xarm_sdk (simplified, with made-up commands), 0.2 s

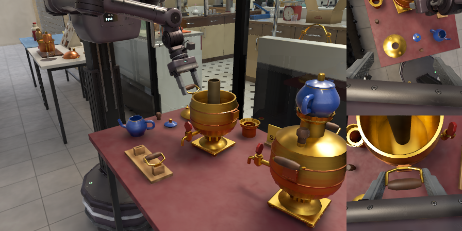R 539 70 202, 47 2 -88, 4 -100 0, 65. L 343 262 462, 33 -28 -90, -42 -90 13, 110. Base. Camera 1295 -607 540, -73 56 -40, 62 78 -4
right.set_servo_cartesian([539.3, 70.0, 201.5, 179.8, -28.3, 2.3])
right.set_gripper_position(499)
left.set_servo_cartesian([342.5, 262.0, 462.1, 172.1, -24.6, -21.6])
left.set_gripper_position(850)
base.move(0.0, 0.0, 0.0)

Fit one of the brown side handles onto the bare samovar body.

right.set_servo_cartesian([539.6, 69.9, 192.6, 179.9, -28.4, 2.3])
right.set_gripper_position(424)
left.set_servo_cartesian([342.5, 261.8, 462.1, 172.2, -24.6, -21.7])
